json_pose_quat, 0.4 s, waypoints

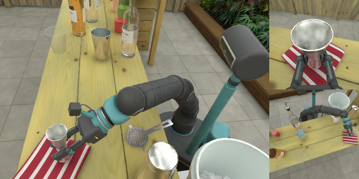R 293 756 1014, 47 74 -48, 84 -54 0, 26. Camera 29 889 1499, 31 -65 -69, -85 -52 10
{"arm": {"position": [0.293, 0.756, 1.014], "rotation": [0.244, -0.756, -0.412, -0.447], "gripper": 0.026}}

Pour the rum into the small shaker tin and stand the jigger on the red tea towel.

{"arm": {"position": [0.294, 0.755, 1.015], "rotation": [0.245, -0.755, -0.412, -0.447], "gripper": 0.000}}
